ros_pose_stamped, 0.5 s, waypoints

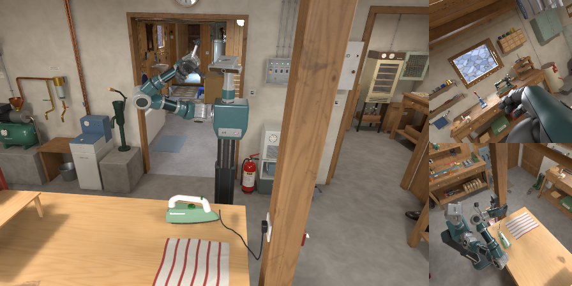R 409 -143 756, 73 59 -34, 67 -72 18, 76, tips 15 1 124, 21 91 126, 4 92 125, -12 92 122, -28 96 106. Camera 1446 16 939, -90 -6 -42, -8 100 2
pose: {position: {x: 0.4087, y: -0.1432, z: 0.7558}, orientation: {x: -0.741, y: -0.349, z: -0.557, w: 0.139}}
gripper: {position: 0.0755}
thumb: {thumb_x: 0.0151, thumb_y: 0.0012, thumb_z: 0.1245}
index: {index_x: 0.0210, index_y: 0.0911, index_z: 0.1257}
middle: {middle_x: 0.0040, middle_y: 0.0923, middle_z: 0.1253}
ring: {ring_x: -0.0125, ring_y: 0.0924, ring_z: 0.1217}
little: {little_x: -0.0282, little_y: 0.0957, little_z: 0.1061}

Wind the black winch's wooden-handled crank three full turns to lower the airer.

pose: {position: {x: 0.4034, y: -0.0748, z: 0.6523}, orientation: {x: -0.790, y: -0.264, z: -0.494, w: 0.248}}
gripper: {position: 0.0630}
thumb: {thumb_x: 0.0151, thumb_y: 0.0098, thumb_z: 0.1246}
index: {index_x: 0.0210, index_y: 0.0862, index_z: 0.1257}
middle: {middle_x: 0.0040, middle_y: 0.0889, middle_z: 0.1253}
ring: {ring_x: -0.0125, ring_y: 0.0861, ring_z: 0.1217}
little: {little_x: -0.0272, little_y: 0.0887, little_z: 0.1091}
